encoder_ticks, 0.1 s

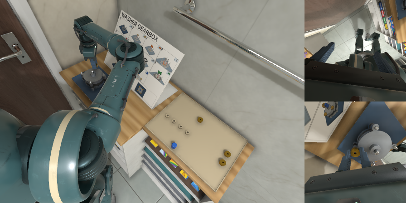R joints 90 19 -98 65 -86 83 -49, 574 -110 88, 1 1 -100, -100 -8 -1, 24. L joints 166 54 -110 110 -33 115 -119, 241 243 453, 0 0 -100, 0 -100 0, 110. Torso joints 374. Base. Camera -56 -344 679, 57 -7 -82, -2 -100 8
3077,2263,938,2786,1065,2993,1490,24,3942,2664,792,3297,1673,3358,695,110,374,0,0,2048

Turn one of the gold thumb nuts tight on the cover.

3078,2267,939,2786,1070,2991,1811,13,3942,2664,793,3298,1673,3358,695,110,374,0,0,2048
